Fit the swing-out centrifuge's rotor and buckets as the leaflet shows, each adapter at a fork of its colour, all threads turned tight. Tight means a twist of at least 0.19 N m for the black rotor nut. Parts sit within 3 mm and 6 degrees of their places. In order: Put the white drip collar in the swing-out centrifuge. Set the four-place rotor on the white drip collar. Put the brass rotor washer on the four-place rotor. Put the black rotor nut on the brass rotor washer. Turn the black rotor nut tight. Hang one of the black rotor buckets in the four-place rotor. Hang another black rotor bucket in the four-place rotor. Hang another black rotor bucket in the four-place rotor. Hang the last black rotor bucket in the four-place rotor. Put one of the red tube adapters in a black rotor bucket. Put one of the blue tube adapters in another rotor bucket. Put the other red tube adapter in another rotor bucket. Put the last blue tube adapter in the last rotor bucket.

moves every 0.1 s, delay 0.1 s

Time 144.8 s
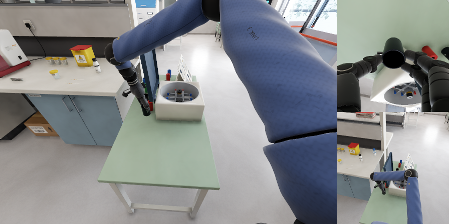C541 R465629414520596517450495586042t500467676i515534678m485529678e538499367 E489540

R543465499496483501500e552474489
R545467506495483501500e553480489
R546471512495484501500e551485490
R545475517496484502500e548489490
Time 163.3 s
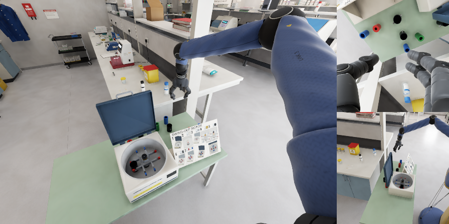C541 R520644461500599517400499506061t500457677i515541678m485541678e590521369 E489540

B518460525
B517462524
B516463524
B515464523
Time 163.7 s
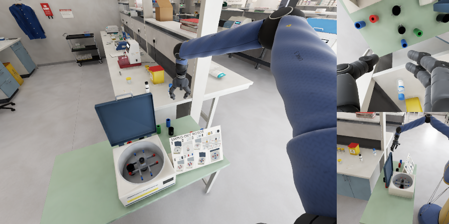C541 R520644461500599517400499506061t500457677i515541678m485541678e590521369 E489540

B515466521
B514468520
B513470519
B512472518
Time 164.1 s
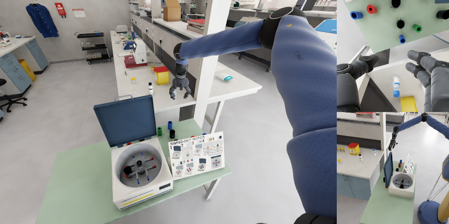C541 R520644461500599517400499506061t500457677i515541678m485541678e590521370 E489540

B511474517
B511475515
B510477514
B509479513
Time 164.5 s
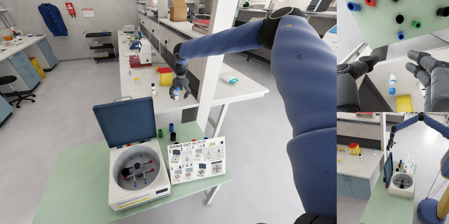C541 R520644461500599517400499506061t500457677i515541678m485541678e591521370 E489540

B508481512
B507483511
B506485509
B505488508
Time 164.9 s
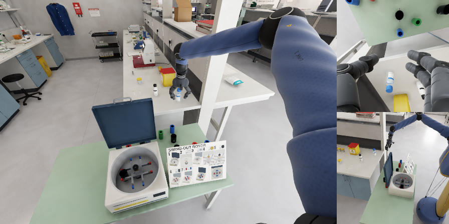C541 R520644461500599517400499506061t500457677i515541678m485541678e591521371 E489540

B504490507
B504491505
B503493504
B502496503
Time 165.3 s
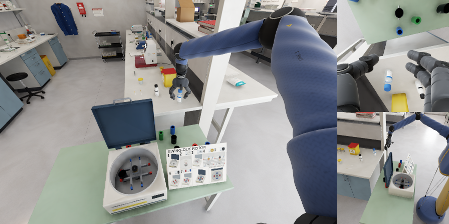C541 R520644461500599517400499506061t500457677i515541678m485541678e591521371 E489540

hold
hold
hold
hold
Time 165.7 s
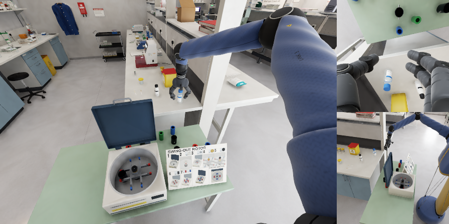C541 R520644461500599517400499506061t500457677i515541678m485541678e591521371 E489540

hold
R499507496500497499500e500515504
R497517492499493499500e502525506
R496528487498489498500
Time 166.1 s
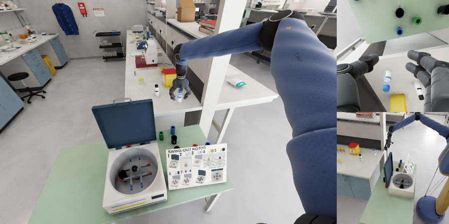C541 R520647461500599517400500502061t500457677i515541678m485541678e592522372 E489540

R495534484498485498500
R493539482497483498500
R494541482497482498500
R495543482497482498500e490520506
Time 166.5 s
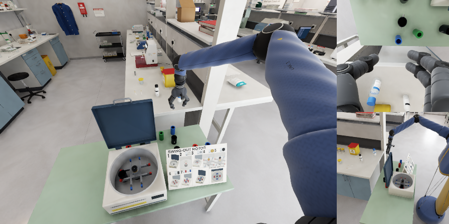C541 R518663454500599513402503480061t500457677i515541678m485541678e591531374 E489540

R496542482498482498500e493527506
R495541482498481498500e498534505
R496541483497481498500
R496539485497482499500
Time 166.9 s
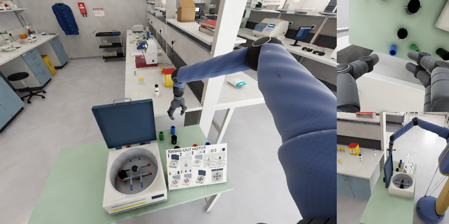C541 R516682447500600509412504453061t500457677i515541678m485541678e589541376 E489540

R495539485497482499500e492529504
R496538485498481499500e496533503
R496537486498481499500
R497537488498482500500
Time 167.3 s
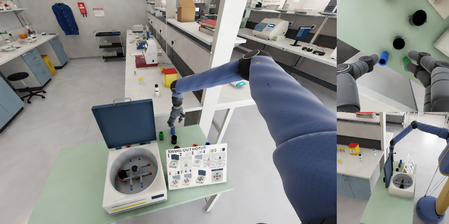C541 R515700441500600504429503430061t500457677i515541678m485541678e586553378 E489540

R496536489498482500500e490528501
R496535489498483500500e493535500
R496532491499485500500
R498527494499488500500
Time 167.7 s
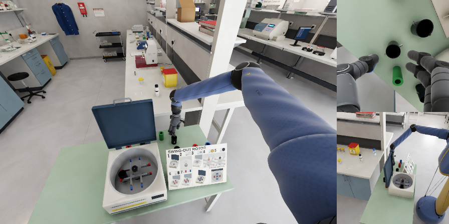C541 R513717436500600501450500413061t500457677i515541678m485541678e583565378 E489540

R499518497499492500500
R500509498500496500500
hold
R499498498
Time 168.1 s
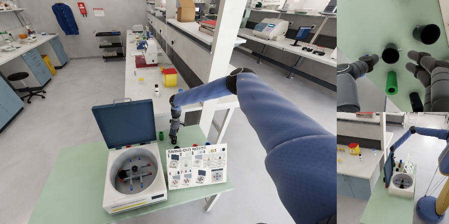C541 R513724435500600500460500408061t500457677i515541678m485541678e580570378 E489540

hold
R499499499
R496505503500497500500
R494512506500494500500e485518501
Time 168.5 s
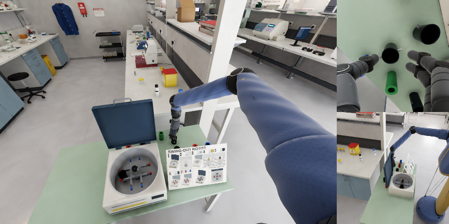C541 R513724436500600500460500408061t500457677i515541678m485541678e580570378 E489540

R494518505500494499500e487527498
R496521503501495500500
R498521500
R499516499
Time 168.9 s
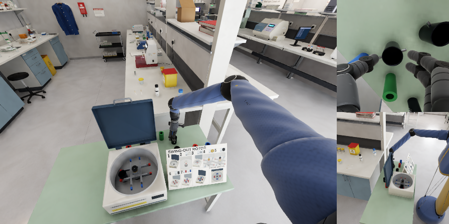C541 R511733438500600500468500405061t500457677i515541678m485541678e575579378 E489540

R499508499
hold
hold
hold
